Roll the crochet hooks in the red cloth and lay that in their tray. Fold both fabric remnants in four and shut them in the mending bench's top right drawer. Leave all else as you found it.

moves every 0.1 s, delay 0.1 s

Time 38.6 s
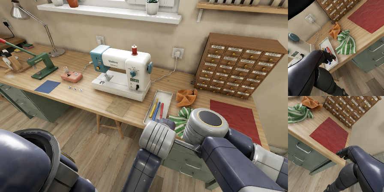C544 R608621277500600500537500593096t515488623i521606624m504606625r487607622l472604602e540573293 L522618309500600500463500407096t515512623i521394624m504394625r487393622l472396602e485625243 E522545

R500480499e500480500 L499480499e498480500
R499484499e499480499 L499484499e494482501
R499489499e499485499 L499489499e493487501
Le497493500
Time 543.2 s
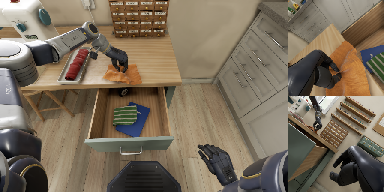C556 R563647277475567570477425563006t516532624i516561625m506543575r490540566l479539559e512619221 L472627376500600500400500497000t516461623i517445624m507455562r490457556l478458551e419558309 E500555

L501490499
L501489499
L501489499
L500488498
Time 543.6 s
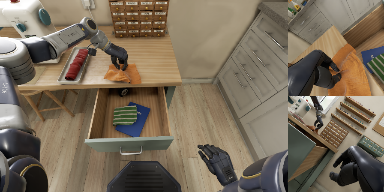C556 R563647277475567570477425563006t516532624i516561625m506543575r490540566l479539559e512619221 L472622376500600500400500497000t516461623i517445624m507455562r490457556l478458551e418556309 E500555

L500487498
L500486499
L501486499
L501487498
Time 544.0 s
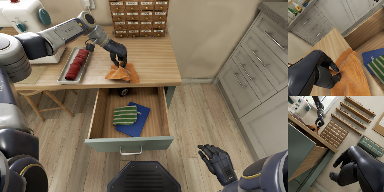C556 R563647277475567570477425563006t516532624i516561625m506543575r490540566l479539559e512619221 L472617375500600500400500497000t516461623i517445624m507455562r490457556l478458551e418553308 E500555

L501489498
L500491498
L500493499
L500496499
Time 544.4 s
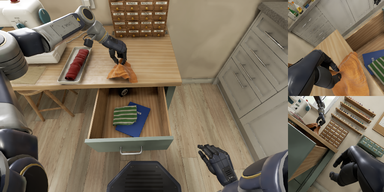C556 R563647277475567570477425563006t516532624i516561625m506543575r490540566l479539559e512619221 L472613375500600500400500497000t516461623i517445624m507455562r490457556l478458551e417550308 E500555

hold
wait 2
L501497499
L501494499
L500491499500501499500
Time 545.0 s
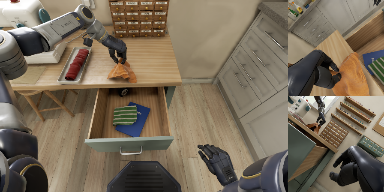C556 R563647277475567570477425563006t516532624i516561625m506543575r490540566l479539559e512619221 L472612375500600500400500497000t516461623i517445624m507455562r490457556l478458551e417550308 E500555

L500488498
L500486497500500499500
L501484497
L500484496500500498500
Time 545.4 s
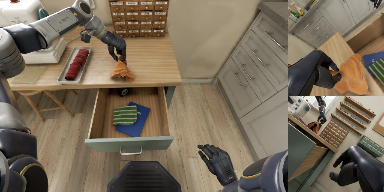C556 R563647277475567570477425563006t516532624i516561625m506543575r490540566l479539559e512619221 L472607375501600500400501497000t516461623i517445624m507455562r490457556l478458551e417548307 E500555

L500485496
L500485495500500498500
L501485494501500498500
L500486493501500497500
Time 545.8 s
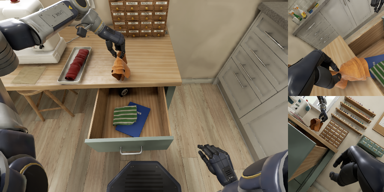C556 R563647277475567570477425563006t516532624i516561625m506543575r490540566l479539559e512619221 L472601373504600500400504497000t516461623i517445624m507455562r490457556l478458551e415545306 E500555

L499486492500500496500
L499488491
L500490491500500498500
L501492493500500498500
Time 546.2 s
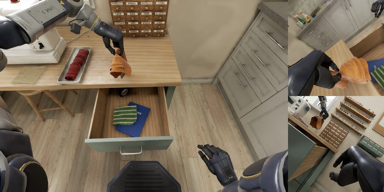C556 R563647277475567570477425563006t516532624i516561625m506543575r490540566l479539559e512619221 L472595370508600501400508497000t516461623i517445624m507455562r490457556l478458551e411543303 E500555

L500495495500500498500
L500497497
hold
hold
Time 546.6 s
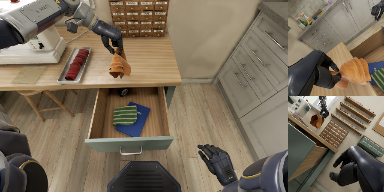C556 R563647277475567570477425563006t516532624i516561625m506543575r490540566l479539559e512619221 L472593369511599501401511497000t516461623i517445624m507455562r490457556l478458551e409542301 E500555

hold
hold
hold
hold
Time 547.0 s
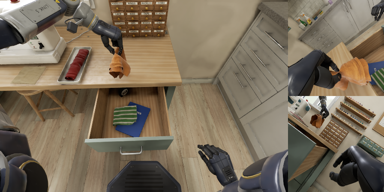C556 R563647277475567570477425563006t516532624i516561625m506543575r490540566l479539559e512619221 L472593368511599501401511497000t516461623i517445624m507455562r490457556l478458551e409542301 E500555

hold
hold
hold
hold
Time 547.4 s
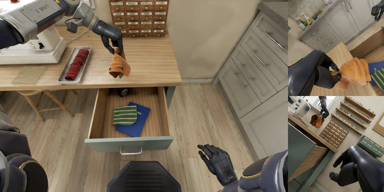C556 R563647277475567570477425563006t516532624i516561625m506543575r490540566l479539559e512619221 L472593369511599501401511497000t516461623i517445624m507455562r490457556l478458551e409542301 E500555

hold
hold
hold
hold
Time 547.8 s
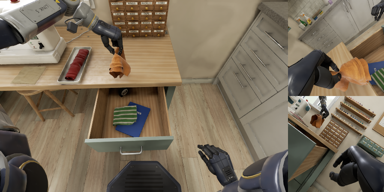C556 R563647277475567570477425563006t516532624i516561625m506543575r490540566l479539559e512619221 L472593369511599501401511497000t516461623i517445624m507455562r490457556l478458551e409542301 E500555

hold
hold
hold
L506500500500500499500
L513500502
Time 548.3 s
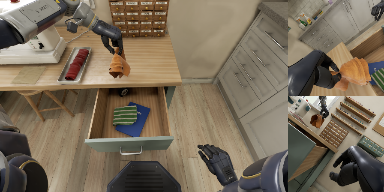C556 R563647277475567570477425563006t516532624i516561625m506543575r490540566l479539559e512619221 L472593369511599501401511497000t516461623i517445624m507455562r490457556l478458551e409542301 E500555

L520501504500500498500
L526502505500501497500
L529503506500501496500
L531503506500500495500
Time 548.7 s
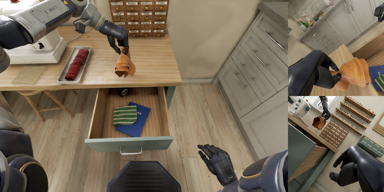C556 R563647277475567570477425563006t516532624i516561625m506543575r490540566l479539559e512619221 L480594370514599500401514498000t516461623i517445624m507455562r490457556l478458551e414544305 E500555

L529504506500500495500
L526505505501500495500
L523505504501501495500
L520505504500501495500
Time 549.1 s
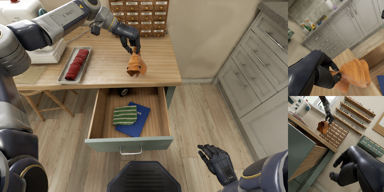C556 R563647277475567570477425563006t516532624i516561625m506543575r490540566l479539559e512619221 L493596373521598500402521498000t516461623i517445624m507455562r490457556l478458551e420548309 E500555

L519505504500500496500
L517507504500500496500
L514507503501500496500
L510507501501500497500
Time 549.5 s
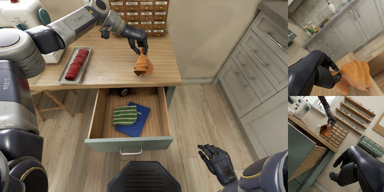C556 R563647277475567570477425563006t516532624i516561625m506543575r490540566l479539559e512619221 L501599376527596500404527499000t516461623i517445624m507455562r490457556l478458551e426553312 E500555

L504505500500500497500
L498504500
L492504499500500498500
L487503499501500498500
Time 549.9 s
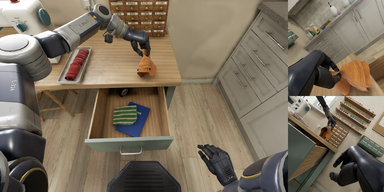C556 R563647277475567570477425563006t516532624i516561625m506543575r490540566l479539559e512619221 L503601376531595500405531499000t516461623i517445624m507455562r490457556l478458551e427556312 E500555

L484503499
L484503499500500499500
L485502499500500498500
L485501499
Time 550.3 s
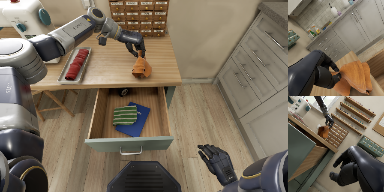C556 R563647277475567570477425563006t516532624i516561625m506543575r490540566l479539559e512619221 L497603376533594501406533499000t516461623i517445624m507455562r490457556l478458551e422558311 E500555

L486501499500500499500
L486501499
L485500499500500499500
L485500499
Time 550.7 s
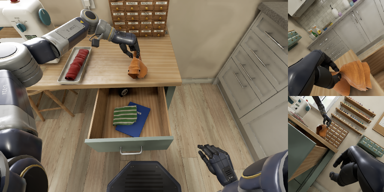C556 R563647277475567570477425563006t516532624i516561625m506543575r490540566l479539559e512619221 L491604376535594501406535499000t516461623i517445624m507455562r490457556l478458551e419559309 E500555

L485501499500500498500
L486501499
L486501499
L487501499
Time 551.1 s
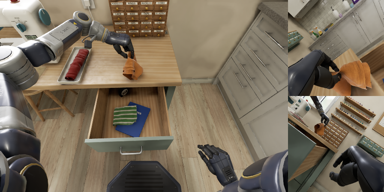C556 R563647277475567570477425563006t516532624i516561625m506543575r490540566l479539559e512619221 L484604376537593501407537499000t516461623i517445624m507455562r490457556l478458551e416561308 E500555

L487502499
L486503500
L486504499
L487504499
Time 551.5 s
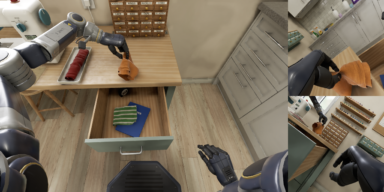C556 R563647277475567570477425563006t516532624i516561625m506543575r490540566l479539559e512619221 L478606377537593501407537499000t516461623i517445624m507455562r490457556l478458551e414562307 E500555

L488505499
L489506499
L489508499
L488508499
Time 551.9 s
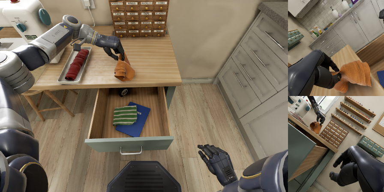C556 R563647277475567570477425563006t516532624i516561625m506543575r490540566l479539559e512619221 L473608377537593500407537499000t516461623i517445624m507455562r490457556l478458551e412563306 E500555

L489509499
L490509499
L491510499
L491510499
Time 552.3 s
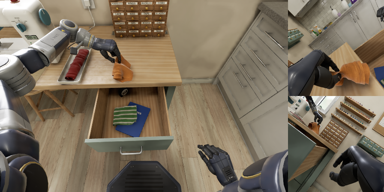C556 R563647277475567570477425563006t516532624i516561625m506543575r490540566l479539559e512619221 L468612377537593500407537499000t516461623i517445624m507455562r490457556l478458551e412566306 E500555

L491510499
L491511499
L492511499
L493510499
